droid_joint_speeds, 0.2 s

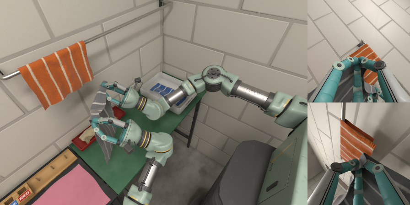R joints 95 7 -117 72 -21 -70 -18, 750 76 1187, 80 41 44, 39 20 -90, 0, tips 0 -9 147, 3 4 146, -6 3 147. L joints 64 29 -70 114 -6 -123 -69, 617 217 1200, 78 45 44, -38 -23 90, 0, tips 0 7 148, 5 -5 147, -4 -7 148. Torso joints 350. Base. Camera 260 355 1625, 44 -54 -72, -79 -61 -3

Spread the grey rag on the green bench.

[0.00, 0.00, 0.00, 0.00, 0.00, 0.00, 0.00, 0.65, 0.000, 0.000, 0.000, 0.000, 0.000, 0.000, 0.000, 0.000, 0.000, 0.00, 0.00, 0.00, 0.00, 0.00, 0.00, 0.00, 0.63, 0.000, 0.000, 0.000, 0.000, 0.000, 0.000, 0.000, 0.000, 0.000, 0.000, 0.000, 0.000, 0.00]
